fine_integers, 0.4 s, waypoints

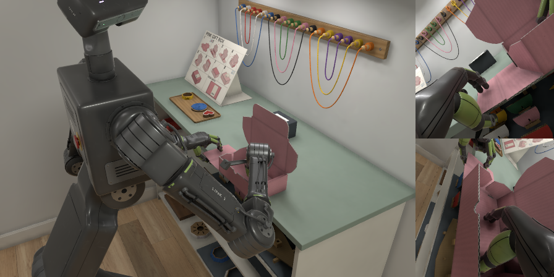R 456 -39 834, 17 -3 -98, 38 92 3, 96, tips 15 -12 123, 24 102 125, 6 106 125, -10 40 66, -21 39 59. L 431 208 822, 58 -4 -81, -81 6 -58, 52, tips 15 -14 125, 24 -81 126, 6 -80 125, -10 -40 66, -21 -39 60. Base. Camera -152 -862 1614, 40 76 -51, 88 -48 -2
45580,-3943,83430,5867,29079,0,9600,1496,-1237,12292,2360,10230,12524,605,10594,12528,-987,4002,6561,-2100,3864,5941,43136,20845,82159,-18067,19380,-6182,5195,1505,-1352,12466,2407,-8051,12561,620,-8043,12528,-984,-4003,6587,-2136,-3904,5952,0,0,0

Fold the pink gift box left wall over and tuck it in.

45299,-4111,81896,5867,29173,-68,8637,2102,495,12688,2372,9185,12716,579,10611,12554,-995,4071,6518,-2063,3861,5931,43675,20988,86332,-18771,18853,-6337,5716,1504,-1041,12466,2407,-8251,12561,620,-8343,12529,-993,-4014,6512,-2062,-3910,5876,-5,6,2
